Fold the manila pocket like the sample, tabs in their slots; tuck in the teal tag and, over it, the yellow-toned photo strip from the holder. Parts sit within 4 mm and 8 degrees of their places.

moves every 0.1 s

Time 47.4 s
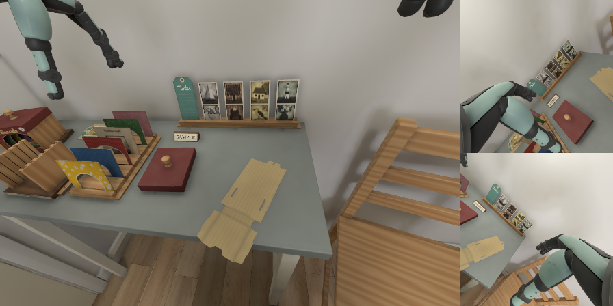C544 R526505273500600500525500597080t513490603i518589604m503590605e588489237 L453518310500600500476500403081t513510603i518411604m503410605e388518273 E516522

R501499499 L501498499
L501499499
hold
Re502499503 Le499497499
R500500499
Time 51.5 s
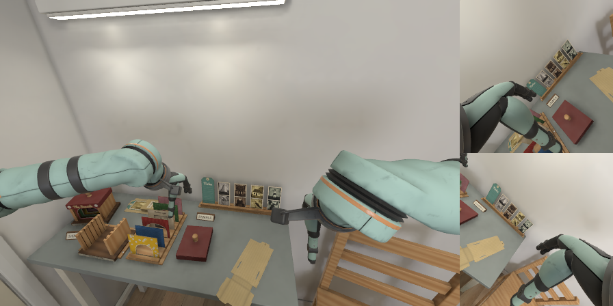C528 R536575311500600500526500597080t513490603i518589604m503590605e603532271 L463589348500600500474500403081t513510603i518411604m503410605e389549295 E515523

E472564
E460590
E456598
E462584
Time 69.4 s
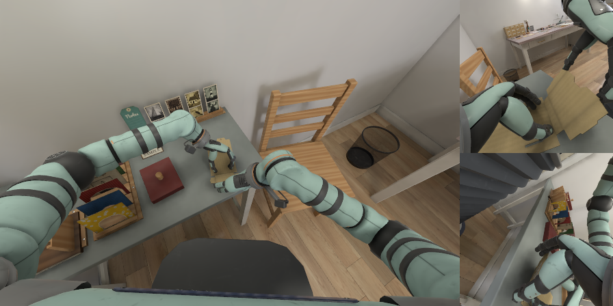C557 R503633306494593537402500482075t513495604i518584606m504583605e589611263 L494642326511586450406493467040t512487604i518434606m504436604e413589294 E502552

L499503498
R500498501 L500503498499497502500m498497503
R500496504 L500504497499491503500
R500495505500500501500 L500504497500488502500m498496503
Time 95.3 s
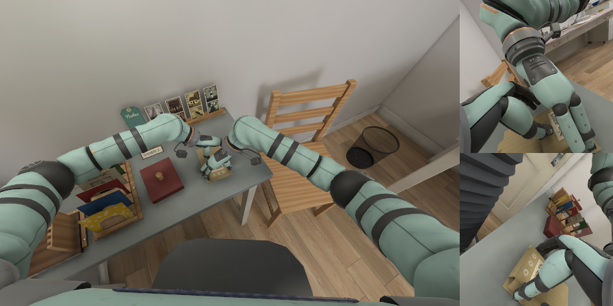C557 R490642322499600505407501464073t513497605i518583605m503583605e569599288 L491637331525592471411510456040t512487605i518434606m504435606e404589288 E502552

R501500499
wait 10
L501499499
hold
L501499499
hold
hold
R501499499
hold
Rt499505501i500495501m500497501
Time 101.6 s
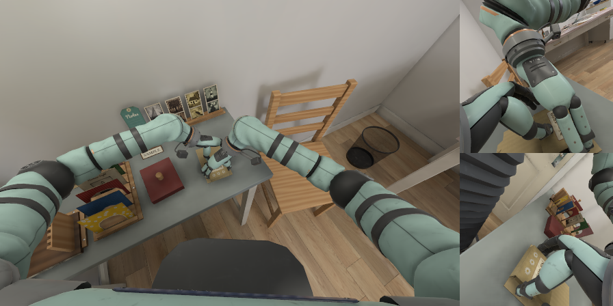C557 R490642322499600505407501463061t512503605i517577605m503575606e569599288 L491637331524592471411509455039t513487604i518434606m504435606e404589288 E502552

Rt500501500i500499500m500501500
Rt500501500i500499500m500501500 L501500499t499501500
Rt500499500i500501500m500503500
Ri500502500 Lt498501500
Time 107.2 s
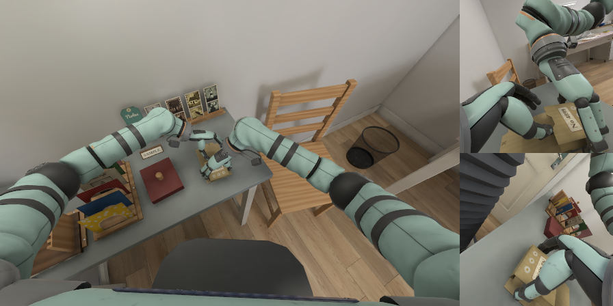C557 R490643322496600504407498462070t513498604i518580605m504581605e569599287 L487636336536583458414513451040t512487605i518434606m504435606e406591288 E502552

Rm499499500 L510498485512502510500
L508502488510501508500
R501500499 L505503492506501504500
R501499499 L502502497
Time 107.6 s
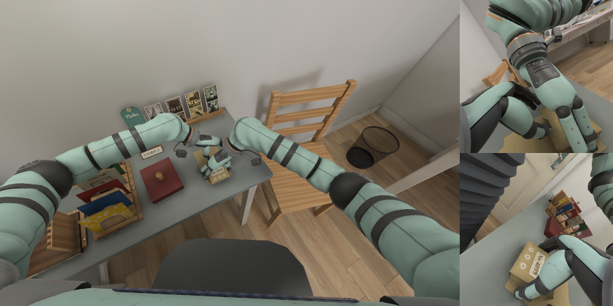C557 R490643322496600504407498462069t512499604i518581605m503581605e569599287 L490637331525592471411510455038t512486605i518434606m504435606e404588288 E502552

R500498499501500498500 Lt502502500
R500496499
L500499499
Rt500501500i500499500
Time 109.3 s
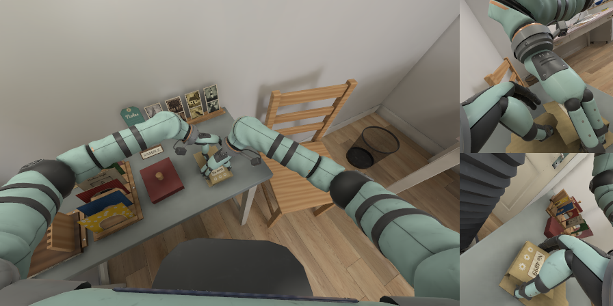C557 R490642322498600505407500462066t513499605i518578605m504579605e569599287 L489637335526592470412510454041t513489604i518434606m504435606e405589289 E502552

Rt500499500i499497500 L494492507501500497500
Rt500503500i500495500m500498500 L494487503500500493500t500499500
Rt500508501i500494500m500497500 L497483498497500494500
L500483493495501496500
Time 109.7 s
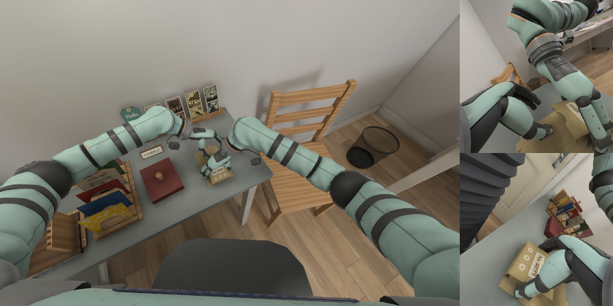C557 R490642322498600505407500462064t513500605i517576605m504577605e569599287 L487633337532590469413515454040t513487605i518434606m504435606e403588288 E502552

Rt500507500i500496500m500498500 L503487486
Rt500503500 L506493481
Rt499501500i500497500 L506500483
Rt499500500i500499500m500501500 L504505488e498502497
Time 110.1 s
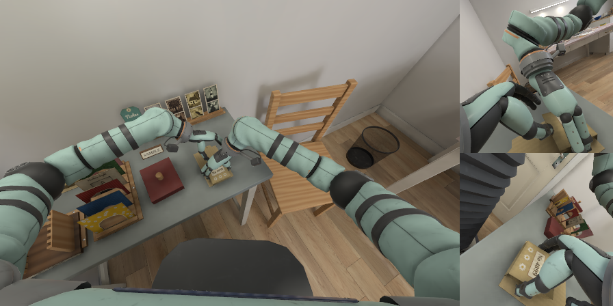C557 R490642322498600505407500462061t513502605i517575605m504575605e569599287 L489630330533588467412516454040t513487605i518434606m504435606e401588286 E502552

Rt500499500 L502508494e501503498
L501510498e504505499
Rt500499500i501500500 L501510500
L500508500
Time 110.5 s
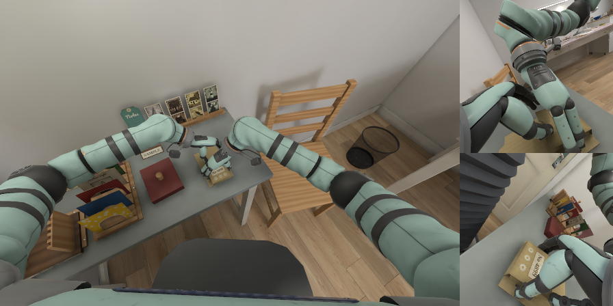C557 R490642322498600505407500462063t512500605i518576605m504576605e569599287 L489634329533588466412516454040t513487605i518434606m504435606e401590285 E502552

L500505499
Rm499500500 L500503499
Rt501500500i499500500 Lt499500500
hold
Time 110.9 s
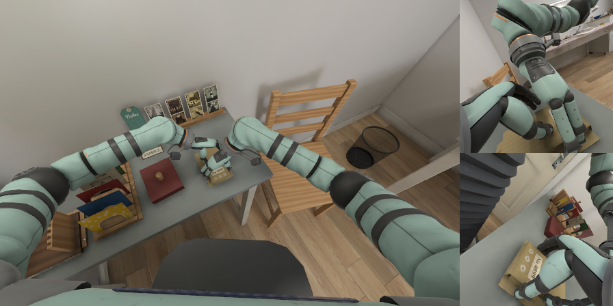C557 R490642322498600505407500462065t512499605i518576605m503577605e569599287 L489637329533588466412516454039t513487604i518434606m504435606e402590285 E502552

hold
Rt500502500 Lt499501500
Rt500503500i500499500m501499500
hold
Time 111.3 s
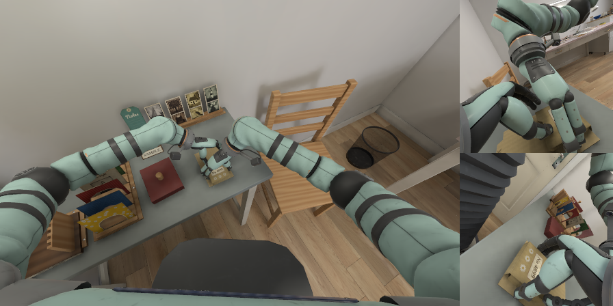C557 R490642322498600505407500462066t513499605i518577605m503577605e569599287 L489637329533588466412516454039t513487604i518434606m504435606e402590285 E502552

Rt500501500
R500498499t500499500i499500500m499500500
Rt500498500i500501500m499501500
Rt500498500i500502500m499502500 Lt499501500
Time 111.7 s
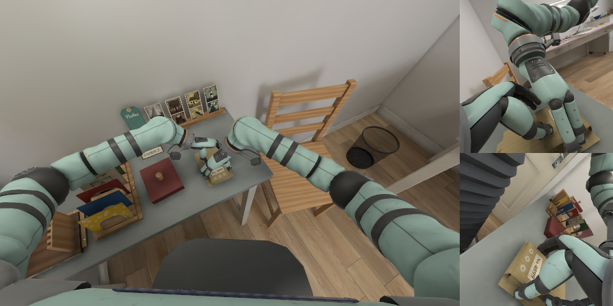C557 R490642322498600505407500462067t513497604i517577605m503578605e569599287 L489637329533588467412516454040t512487604i518434606m504435606e402590285 E502552

hold
hold
hold
hold
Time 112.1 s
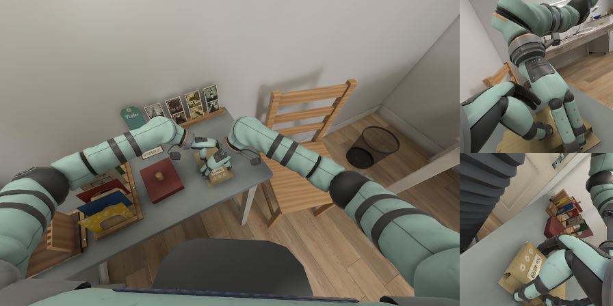C557 R490642322498600505407500462070t513496604i517578605m503579605e569599287 L489637329533588467412516454040t512487604i518434606m504435606e402590285 E502552

hold
L501499499
Rt500501501
Lt501500500
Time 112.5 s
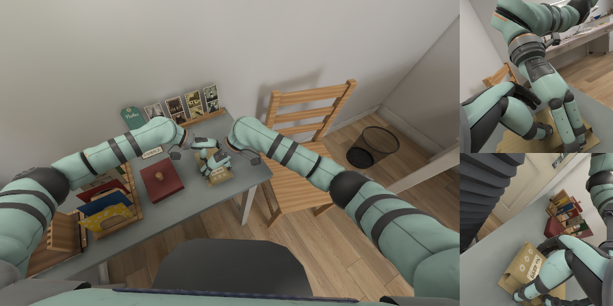C557 R490642322498600505407500462071t513496605i517579605m503579605e569599288 L489637329533588467412516454040t512487604i518434606m504435606e402591285 E502552

L500499499
L500500499
Ri500497501m501499500
Rt500505501i500494501m501498500
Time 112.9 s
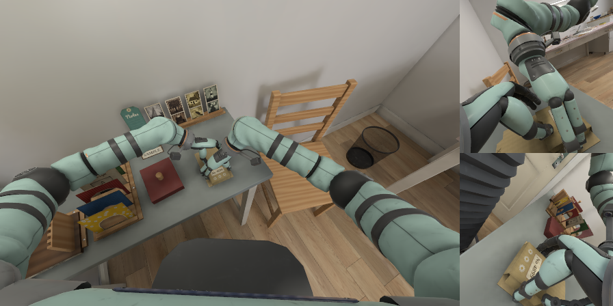C557 R490642322498600505407500462070t513496605i517578605m503579605e569599288 L489637329533588467412516454040t513487604i518434606m504435606e402591285 E502552

Rt500507502i500493501m501497500 Lt499500500
hold
hold
hold
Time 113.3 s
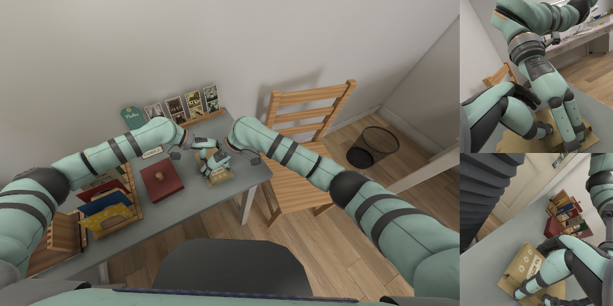C557 R490642322498600505407500462067t513498606i518576606m504578605e569599288 L489637329533588466412515454039t513487604i518434606m504435606e402591285 E502552

Rt500509501i500493500m500497500
Rt500509501
Ri500492500
Rt500509501m500496500
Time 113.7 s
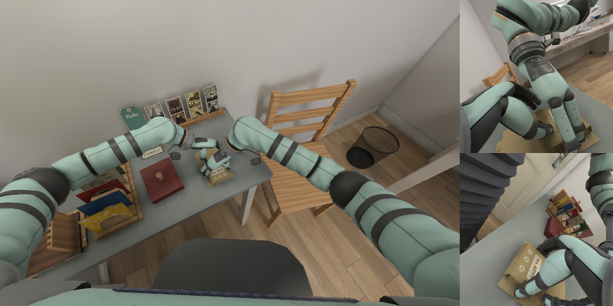C557 R490642322498600505407500462064t512500606i518576606m504578605e569599288 L489637329533588466412515454039t513487604i518434606m504435606e402591285 E502552

hold
Rt501509501 Lt498501501
hold
hold
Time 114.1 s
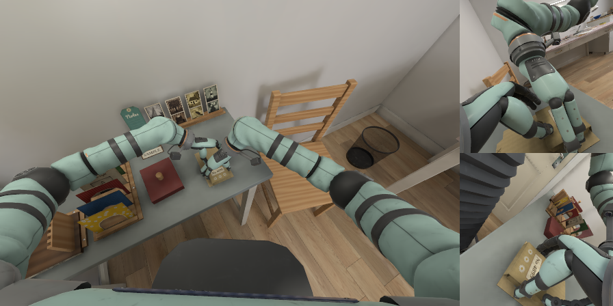C557 R490642322498600505407500462064t513500606i518575606m504577606e569599288 L489637329533588466412515454039t513486605i518434606m504435606e402591285 E502552

Lt498502500
hold
Lt498502499
Rt500505501i500496500m500498500
Rt500501500i500499500m500499500
Rt500501500i500499500m500499500
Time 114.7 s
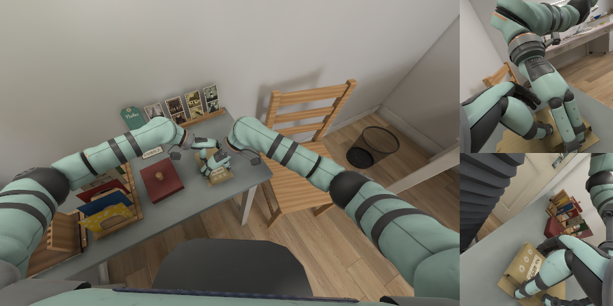C557 R489642322498600505407500462065t513499606i518576605m504577606e569599288 L489637329533588466412515454039t513487604i518434606m504435606e402591285 E502552

Rt500501500i500499500m500499500 L501499499
R500499499i500499500m500499500
L501500499t498502500
hold
Rt500503501
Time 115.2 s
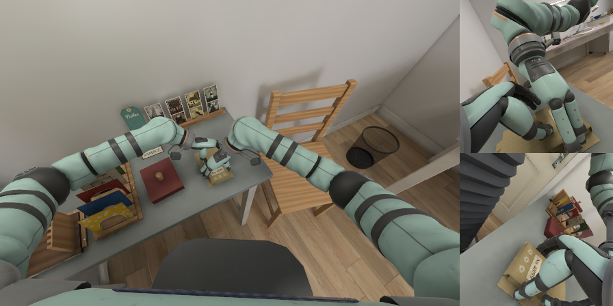C557 R489642322498600505407500462067t512498605i518576605m504578606e569599288 L489637329533588466412515454040t513487604i518434606m504435606e402591285 E502552

L501501499
Rt501504501
Rt501505501i500498501
Lt497501500
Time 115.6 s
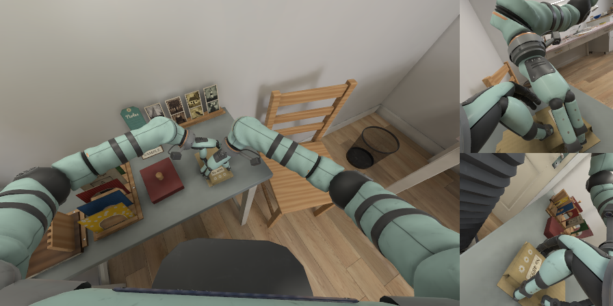C557 R489642322498600505407500462067t513498606i518576605m504578606e569599288 L489637330533588466412515454040t513488604i518434606m504435606e402591285 E502552

Rt501505500
Rt501500500i500499500
Rt500502501i500497500m500498500
L500500498
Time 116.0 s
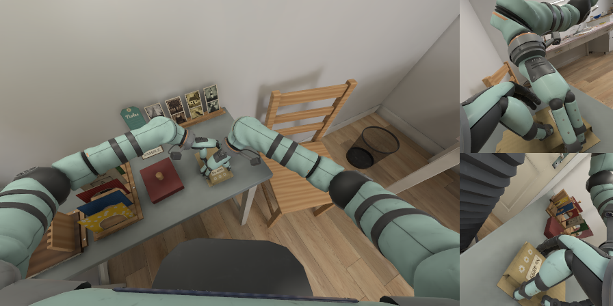C557 R489642322498600505407500462067t513497605i518576606m504577606e569599288 L489637330533588466412515454040t513488604i518434606m504435606e402591285 E502552

Ri500498500 L500499498t497500501
hold
R501498499t500502501i500499500m500499500 L501499499
Rt500499500i500499500m500499500
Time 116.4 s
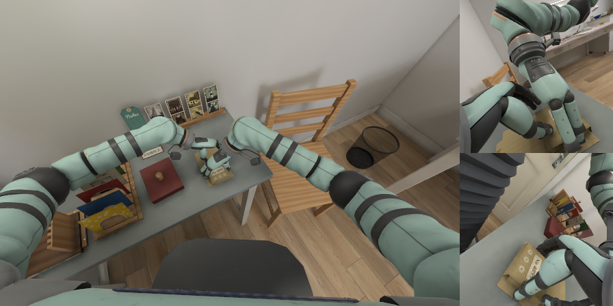C557 R489642322498600505407500462067t513497605i518576606m504577606e569599288 L489637329533588466412515454039t512487605i518434606m504435606e402591285 E502552

R500498499i500501500m500501500
Rt500499500 Lt498501499
hold
Rm500501500
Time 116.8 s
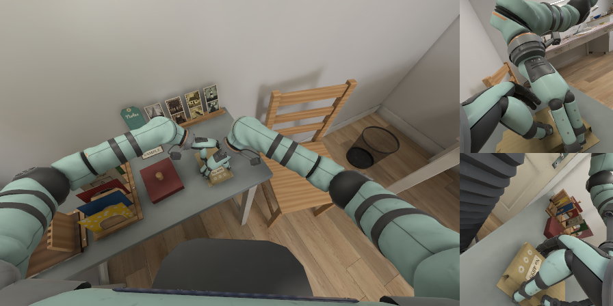C557 R489642322498600505407500462070t512495605i518577606m504578606e569599288 L489637329533588466412515454040t512487605i518434606m504435606e402591285 E502552

hold
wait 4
R500499499
hold
hold
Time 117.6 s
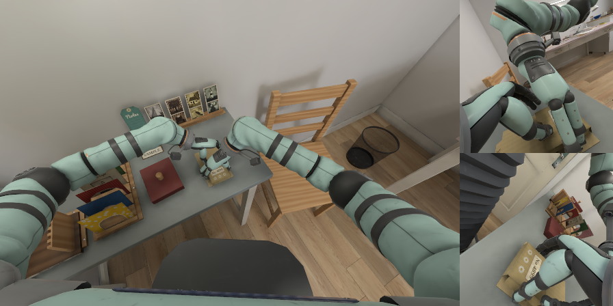C557 R489642322498600505407500462070t512495605i518577606m504579606e569599288 L489637329533588466412515454040t512487604i518434606m504435606e402591285 E502552

Lt499500500
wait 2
Rt501501500 L500500499
hold
L501501499t499500500
hold
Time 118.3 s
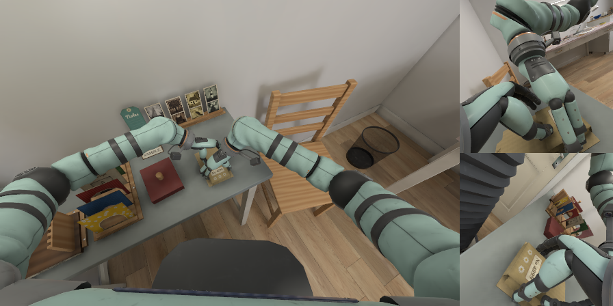C557 R489642322498600505407500462070t513495605i518577606m504579606e569599288 L489637329533588466412515454040t513487604i518434606m504435606e402591285 E502552

hold
hold
L501501499
Rt500502500
hold
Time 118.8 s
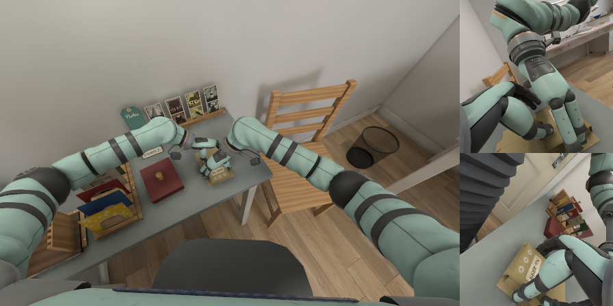C557 R489642322498600505407500462070t513495604i518577606m504579606e569599288 L489637330533588466412515454040t513487604i518434606m504435606e402591285 E502552

Rt500502499 L501502498
Lt498500501
Rt500504500
Rt500505501
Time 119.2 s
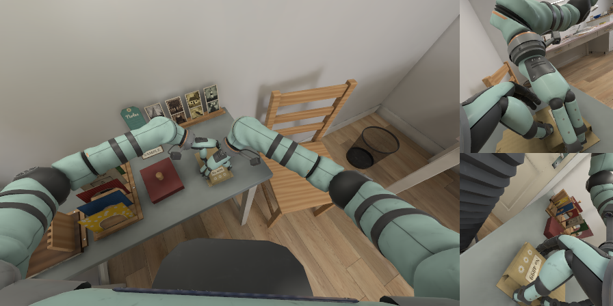C557 R489642322498600505407500462069t513496604i518577606m504579606e569599288 L489637330533588466412515454039t513487605i518434606m504435606e402591285 E502552

Lt497501500
hold
Rt500502500
Rt500502500 L501502499
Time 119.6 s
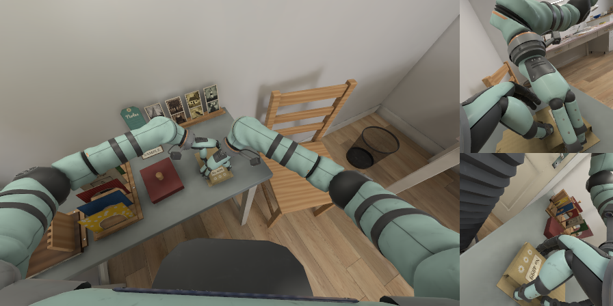C557 R489642322498600505407500462067t513498604i518577606m504579606e569599288 L489637330532588466412515454040t514487605i518434606m504435606e402591285 E502552

hold
Lt496501500
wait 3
Lt495500500
hold
Lt495500499
hold
Lt494500499
hold
Rt499504501i500498500m500498500
R500498499t499500500i500503500m500502500
R499498499 Lt494500500
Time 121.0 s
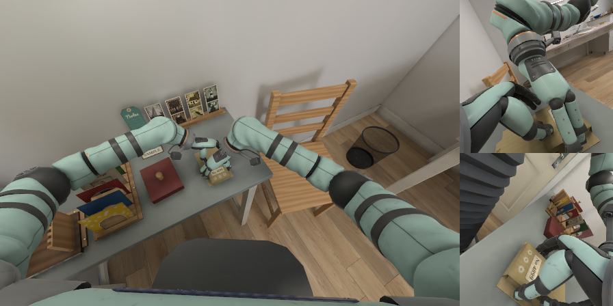C557 R489642322498600505407500462067t513498604i518576606m504578606e569599288 L489637330533588466412515454040t513487604i518434606m504435606e402591285 E502552

R498498498m500503500
R498498498t500501500
hold
hold
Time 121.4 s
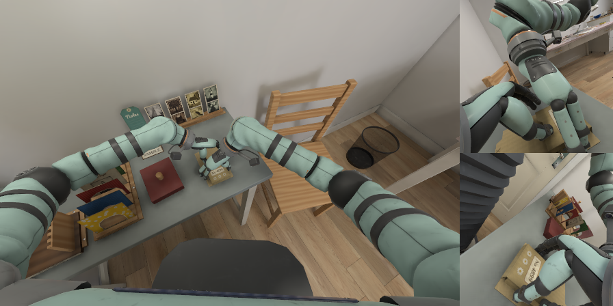C557 R488642322498600505407500462072t512496604i518580606m504581606e568599288 L489637330533588466412515454040t513488604i518434606m504435606e402591285 E502552

Rt501502500
Lt494499500
hold
hold
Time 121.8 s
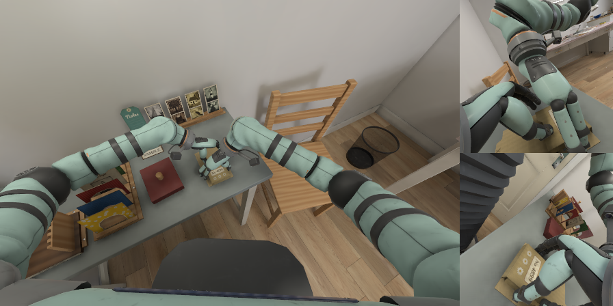C557 R488642322498600505407500462072t513496604i518580606m504581606e568599288 L489637330533588466412515454040t513487604i518434606m504435606e402591285 E502552

hold
hold
hold
hold
hold
Lt494499500
hold
hold
hold
hold
hold
hold
hold
Lt494499499
hold
hold
hold
hold
hold
hold
Lt493498500
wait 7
Lt494499499
hold
hold
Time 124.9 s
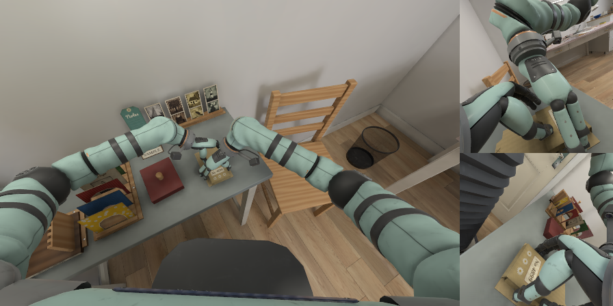C557 R488642322498600505407500462072t513496604i518580606m504581606e568599288 L489637330533588466412515454040t513487604i518434606m504435606e402591285 E502552

hold
hold
hold
Lt494498499
hold
hold
hold
hold
Lt493498500
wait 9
Rt501502500
hold
hold
Rt501501499
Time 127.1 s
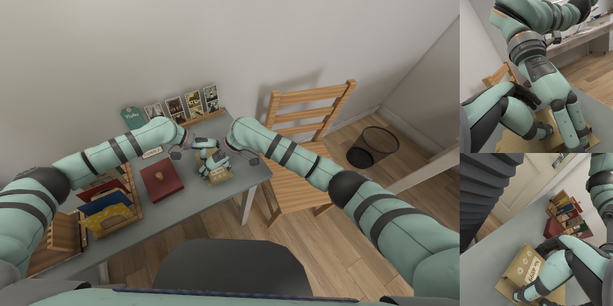C557 R488642322498600505407500462072t513496604i518580606m504581606e568599288 L489637330533588466412515454040t513487604i518434606m504435606e402591285 E502552

hold
Rt502501500
Rt500504503m500499500 Lt494497500
R501498498t500506503i500499500m500498500
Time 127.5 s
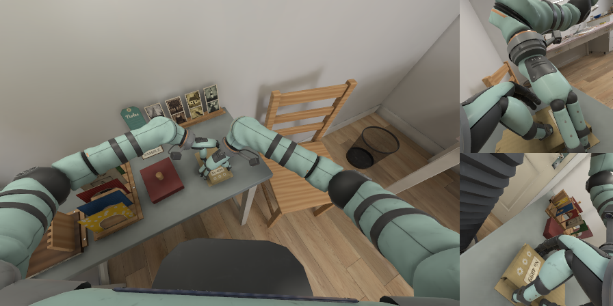C557 R488642322498600505407500462073t513495604i518580606m504581606e568599288 L489637330533588466412515454040t513487605i518434606m504435606e402591286 E502552

R502499498t499509503
R503500498t500508502 L501502499
R503499498t500506501
R502500498t502509501 Lt494498500
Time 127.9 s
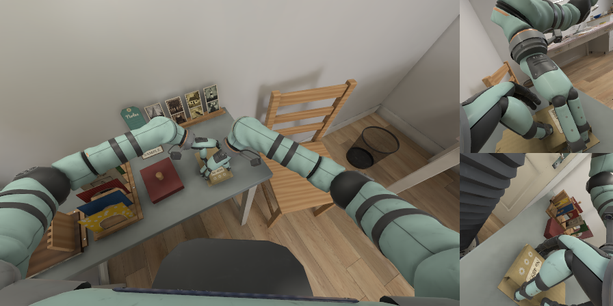C557 R489642321498600505407500462068t511498605i518579606m504579606e569599288 L489637330532588466412515454039t513487605i518434606m504435606e402591286 E502552

hold
Rt503507501 Lt494498499
Rt503506500
hold
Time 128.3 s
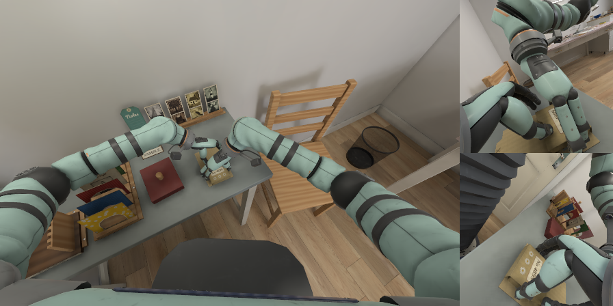C557 R490642321498600505407500462066t511500605i518579606m504579606e569599288 L489637330532588466412515454040t513487605i518434606m504435606e402591285 E502552

Rt504504500
hold
hold
Rt504502501i500502500m500502500
hold
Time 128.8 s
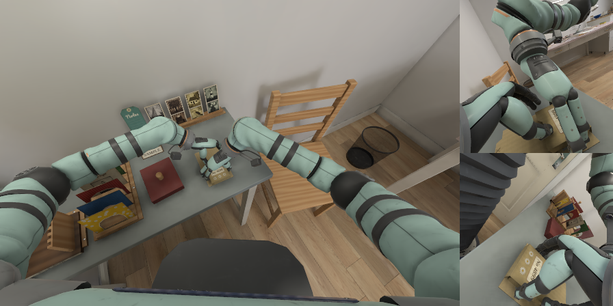C557 R490642321498600505408500462067t512499605i518579606m504579606e570599288 L489637329533588466412515454040t513487604i518434606m504435606e402591285 E502552

hold
Rt503503500
R500500499
L501501499
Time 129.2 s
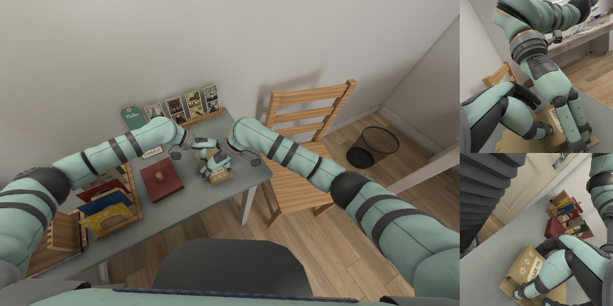C557 R489642321498600505408500462070t513498604i518581606m504581606e570599288 L489637329533588466412515454039t513487604i518434606m504435606e402591285 E502552

Rt502503500
Lt494499500
R500499498
L501500499
R500499499 Lt494499499
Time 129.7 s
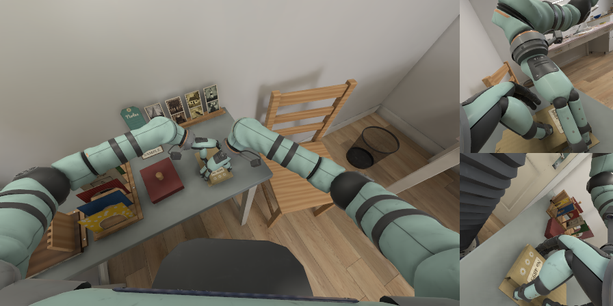C557 R489642321498600505408500462070t513498604i518581606m504581606e569599287 L489637329533588466412515454040t512487605i518434606m504435606e402591285 E502552

Rt501503501
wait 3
Lt495499500
Lt496499500
hold
Rt501504501
Rt500504501
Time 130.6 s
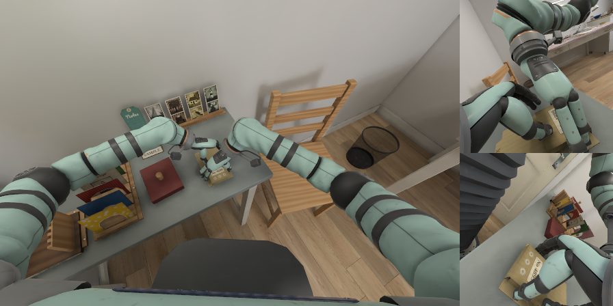C557 R489642321498600505407500462071t513497605i518581606m504581606e569599287 L489637329533588466412515454040t512487604i518434606m504435606e402591285 E502552

L500500500
Lt497499500
hold
hold
Rt500503500
L501499499
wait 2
Lt498499499
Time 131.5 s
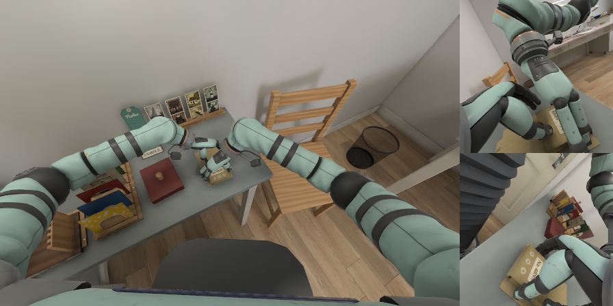C557 R489642321498600505407500462070t513498605i518581606m504581606e569599287 L489637329533588466412515454040t511487604i518434606m504435606e402591285 E502552

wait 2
Lt499499500
R501498499
R502498500t500502500 Lt500499500
R502499500
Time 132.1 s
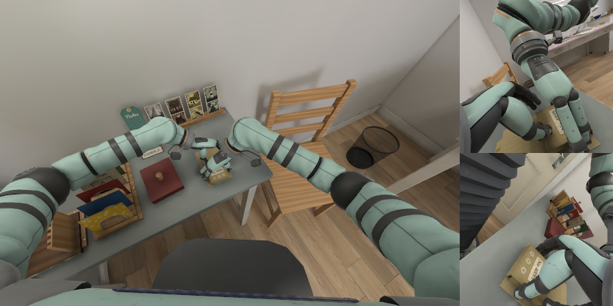C557 R490642321498600505407500462069t513499605i518581606m504581606e570599287 L489637329533588466412515454039t511487604i518434606m504435606e402591285 E502552

Lt500499500
Rt500501500
R501498499
L500498499t501500501
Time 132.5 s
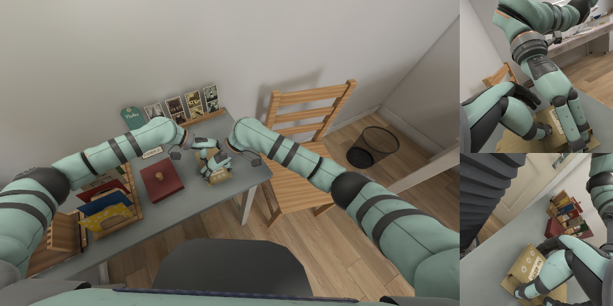C557 R490642321498600505407500462069t513499604i518581606m504581606e570599287 L489637329533588466412515454039t512486604i518434606m504435606e402591285 E502552

Rt499500500
hold
hold
hold
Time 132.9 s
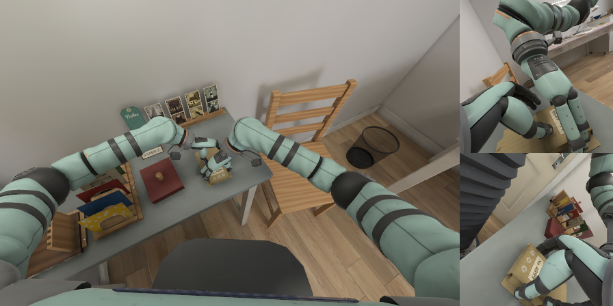C557 R490642321498600505407500462069t513499604i518581606m504581606e570599287 L489637329533588467412516454039t512486605i518434606m504435606e402591285 E502552

Rt500499500 Lt501501500
Rt500498500i500501499m500501499 L501499499
Rt500497500
Rm500501500
